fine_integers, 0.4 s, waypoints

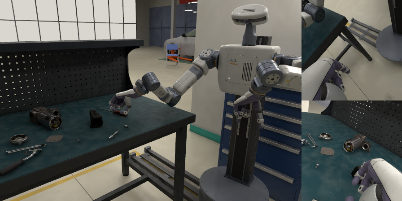R 711 -362 906, 40 -8 -91, 31 -92 22, 12, tips 17 28 106, 17 67 108, 7 43 74, -10 40 65, -22 39 59. L 499 179 940, 6 17 -98, 43 89 18, 69, tips 15 10 124, 16 -104 124, 6 -44 75, -10 -40 66, -22 -39 60. Base. Camera 1374 412 1283, -73 -62 -30, -65 76 0
71135,-36173,90603,28805,5342,5750,1205,1726,2777,10621,1725,6659,10788,658,4305,7391,-1000,3973,6549,-2160,3930,5946,49900,17890,93970,6864,30348,2825,6905,1542,1043,12352,1552,-10367,12408,649,-4357,7455,-980,-4045,6591,-2152,-3902,5961,0,0,0

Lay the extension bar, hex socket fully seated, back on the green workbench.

done
